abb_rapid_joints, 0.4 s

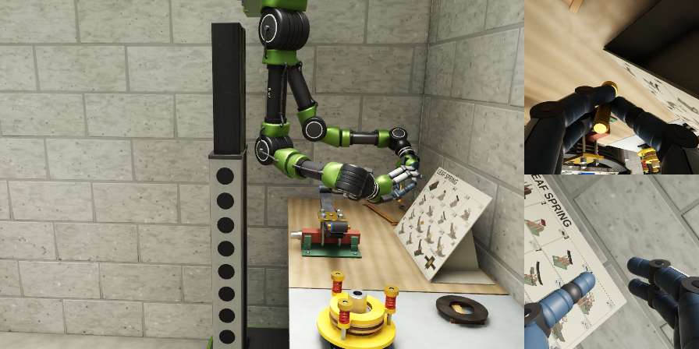R joints 51 -12 102 64 -93 -59, 474 -336 1133, 91 38 15, 6 -49 87, 30, tips 0 -24 146, 12 23 146, -12 23 147. L joints -4 15 75 52 -71 139, 553 43 995, -24 -41 -88, 70 -70 14, 0, tips 0 7 144, 12 -5 146, -12 -9 146. Torso joints 830. Base. Camera 92 -1573 1435, -5 97 -23, 100 6 1
T_ROB_R: MoveAbsJ [50.5,-11.9,102.2,63.6,-92.6,-59.3], vmax, fine, tool0;
T_ROB_R: g_MoveTo 29.9;
T_ROB_R: Set_thumb [0.0,-24.1,145.6];
T_ROB_R: Set_index [11.5,22.9,146.4];
T_ROB_R: Set_middle [-11.5,22.9,146.9];
T_ROB_L: MoveAbsJ [-4.3,14.9,75.3,51.8,-70.9,138.6], vmax, fine, tool0;
T_ROB_L: g_MoveTo 0.0;
T_ROB_L: Set_thumb [0.0,7.1,144.3];
T_ROB_L: Set_index [11.5,-4.9,145.5];
T_ROB_L: Set_middle [-11.5,-8.7,146.1];
Set_torso [829.8];
Set_base [0.0,0.0,0.0];

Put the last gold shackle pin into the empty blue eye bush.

T_ROB_R: MoveAbsJ [33.2,-5.5,85.6,66.0,-92.7,-76.3], vmax, fine, tool0;
T_ROB_R: g_MoveTo 29.8;
T_ROB_R: Set_thumb [0.0,-24.6,145.6];
T_ROB_R: Set_index [11.5,22.6,147.2];
T_ROB_R: Set_middle [-11.5,23.4,146.9];
T_ROB_L: MoveAbsJ [-5.7,16.2,60.5,88.0,-72.9,140.1], vmax, fine, tool0;
T_ROB_L: Set_thumb [0.0,1.1,141.5];
T_ROB_L: Set_index [11.5,-1.3,144.0];
T_ROB_L: Set_middle [-11.5,-2.8,143.8];
Set_base [-0.1,0.0,0.0];
